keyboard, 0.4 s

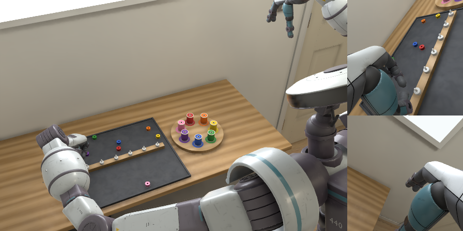R 439 741 1453, 0 100 0, -36 0 93, 119, tips 21 -14 152, 30 130 154, 6 130 155. L -376 1193 1126, 1 100 0, -27 0 -96, 0, tips 24 -43 133, 27 -73 135, 9 -54 93. Camera 1272, 0 64 77, 100 -1 0

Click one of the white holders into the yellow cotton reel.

L> a38 f15 s16 q1
